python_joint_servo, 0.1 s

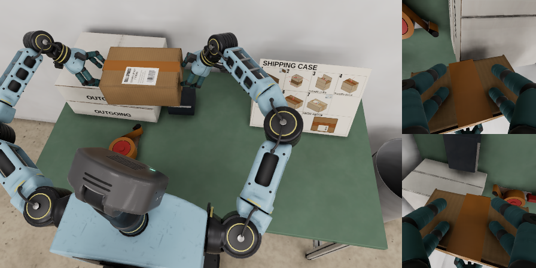R joints 111 23 -103 66 -52 65 28, 605 -21 315, 17 54 -83, -96 -9 -26, 57, tips 19 -37 131, 19 37 131, -19 37 131, -19 -37 131. L joints 105 61 -90 76 -61 80 18, 576 299 313, 26 -50 -83, 96 9 25, 58, tips 19 37 131, 19 -37 131, -19 -37 131, -19 37 131. Torso joints 650. Base. Camera -63 -181 1062, 50 9 -86, 14 -99 -2
right.servo_j([1.943, 0.410, -1.800, 1.154, -0.901, 1.130, 0.483])
right.gripper.move(0.057)
right.move_thumb(0.019, -0.037, 0.131)
right.move_index(0.019, 0.037, 0.131)
right.move_middle(-0.019, 0.037, 0.131)
right.move_ring(-0.019, -0.037, 0.131)
left.servo_j([1.838, 1.060, -1.576, 1.329, -1.069, 1.397, 0.320])
left.gripper.move(0.058)
left.move_thumb(0.019, 0.037, 0.131)
left.move_index(0.019, -0.037, 0.131)
left.move_middle(-0.019, -0.037, 0.131)
left.move_ring(-0.019, 0.037, 0.131)
torso.move(0.650)
base.move(0.000, 0.000, 0.000)

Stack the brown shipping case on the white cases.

right.servo_j([1.944, 0.401, -1.798, 1.158, -0.895, 1.119, 0.500])
right.gripper.move(0.058)
right.move_middle(-0.019, 0.034, 0.131)
right.move_ring(-0.019, -0.039, 0.131)
left.servo_j([1.837, 1.057, -1.573, 1.348, -1.063, 1.382, 0.328])
left.move_thumb(0.019, 0.038, 0.131)
left.move_middle(-0.019, -0.034, 0.131)
left.move_ring(-0.019, 0.034, 0.130)
base.move(0.004, 0.007, -0.001)
